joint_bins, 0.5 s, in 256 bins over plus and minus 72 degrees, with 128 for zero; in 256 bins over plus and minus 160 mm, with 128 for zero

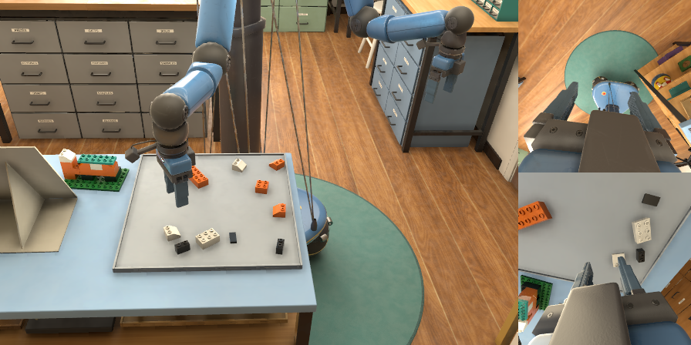R joints 54 26 76 0 -102 -131, 383 -625 959, 0 0 -100, 98 -22 0, 48. L joints 0 21 92 0 -113 0, 551 217 1007, 0 0 -100, 0 -100 0, 94. Torso joints 794. Base. Camera 1158 -1092 1698, -58 55 -60, 67 74 2

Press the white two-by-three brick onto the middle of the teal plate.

113 144 91 128 148 131 129 128 128 128 128 128 128 255 128 128 128 128
